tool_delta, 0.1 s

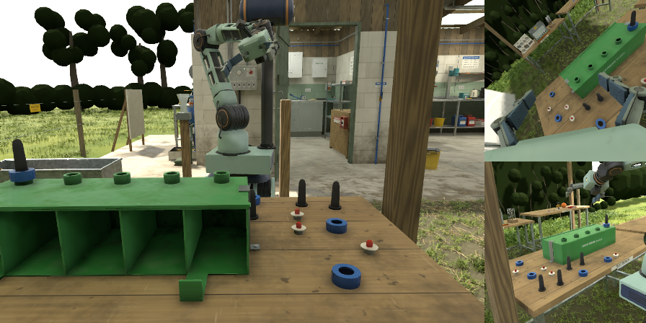R 11 -72 958, -23 47 -85, -87 29 40, 138. Base. Camera 350, 0 21 98, 100 1 0

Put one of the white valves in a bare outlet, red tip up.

R477577550468494513500
